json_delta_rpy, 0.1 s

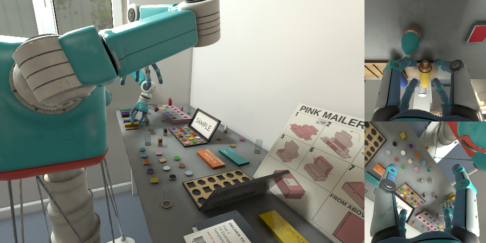R 289 27 306, 0 0 -100, 0 100 0, 126, tips 0 -73 123, 72 0 123, 0 72 123, -72 0 123. L 345 348 32, -35 5 -93, 57 -78 -25, 50, tips 0 32 123, 31 0 123, 0 -32 123, -32 0 123. Base. Camera 75 -666 402, 46 82 -33, 88 -48 4

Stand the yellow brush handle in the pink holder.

{"left": {"position": {"x": 0.2, "y": 0.0, "z": -0.6}}}
